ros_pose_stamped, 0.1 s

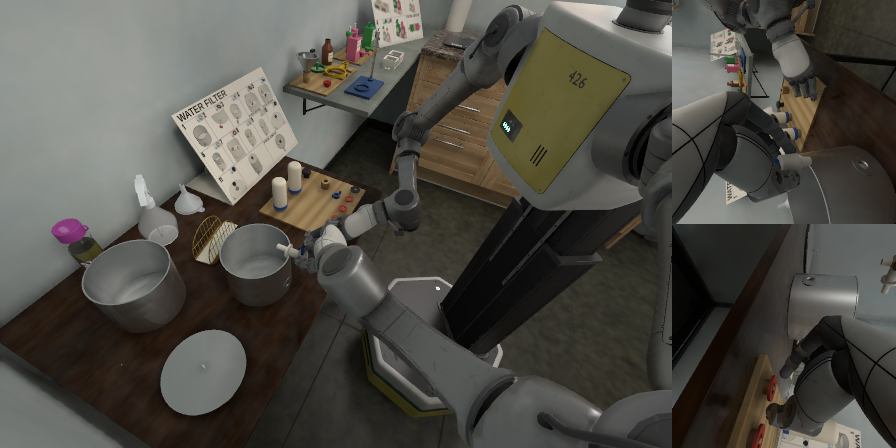R 468 -117 32, 60 -56 -57, 71 70 6, 20, tips 14 25 134, 16 76 135, 7 47 80, -11 43 71. L 556 98 187, 62 -36 -70, 52 85 2, 15, tips 16 -36 134, 25 -68 135, 6 -65 135, -11 -47 60. Base. Camera 572 485 710, -13 -67 -73, -99 10 9
right_pose: {position: {x: 0.4682, y: -0.1170, z: 0.0321}, orientation: {x: 0.353, y: 0.812, z: -0.156, w: 0.438}}
right_gripper: {position: 0.0201}
right_thumb: {thumb_x: 0.0145, thumb_y: 0.0253, thumb_z: 0.1336}
right_index: {index_x: 0.0164, index_y: 0.0762, index_z: 0.1354}
right_middle: {middle_x: 0.0068, middle_y: 0.0471, middle_z: 0.0799}
right_ring: {ring_x: -0.0110, ring_y: 0.0433, ring_z: 0.0711}
left_pose: {position: {x: 0.5557, y: 0.0976, z: 0.1867}, orientation: {x: 0.253, y: 0.887, z: -0.094, w: 0.375}}
left_gripper: {position: 0.0145}
left_thumb: {thumb_x: 0.0161, thumb_y: -0.0357, thumb_z: 0.1343}
left_index: {index_x: 0.0253, index_y: -0.0676, index_z: 0.1353}
left_middle: {middle_x: 0.0064, middle_y: -0.0652, middle_z: 0.1349}
left_ring: {ring_x: -0.0109, ring_y: -0.0468, ring_z: 0.0604}
base: {forward: 0.0000, left: 0.0000, turn_left: 0.000}

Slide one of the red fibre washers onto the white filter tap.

right_pose: {position: {x: 0.4691, y: -0.1165, z: 0.0253}, orientation: {x: 0.352, y: 0.813, z: -0.155, w: 0.437}}
right_gripper: {position: 0.0204}
right_thumb: {thumb_x: 0.0143, thumb_y: 0.0255, thumb_z: 0.1336}
right_index: {index_x: 0.0162, index_y: 0.0759, index_z: 0.1354}
right_middle: {middle_x: 0.0066, middle_y: 0.0474, middle_z: 0.0797}
right_ring: {ring_x: -0.0110, ring_y: 0.0433, ring_z: 0.0708}
left_pose: {position: {x: 0.5558, y: 0.0976, z: 0.1867}, orientation: {x: 0.253, y: 0.887, z: -0.093, w: 0.375}}
left_gripper: {position: 0.0003}
left_thumb: {thumb_x: 0.0161, thumb_y: -0.0557, thumb_z: 0.1283}
left_index: {index_x: 0.0241, index_y: -0.0557, index_z: 0.1313}
left_middle: {middle_x: 0.0060, middle_y: -0.0573, middle_z: 0.1316}
